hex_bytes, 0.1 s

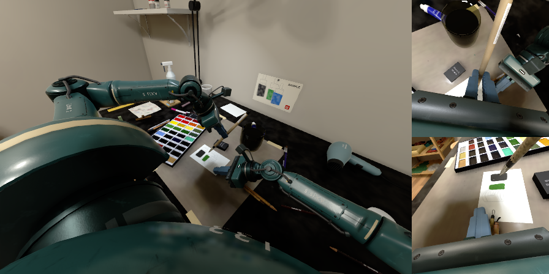R 44 459 320, -75 54 38, 46 0 89, 0. L 68 332 397, 54 84 2, 4 0 -100, 10. Base. Head 46 41. Camera 475, 0 66 75, 100 0 0

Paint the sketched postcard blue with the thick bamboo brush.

800800800800800800FFF92B7A47BC8228017C8FFF800800800800800
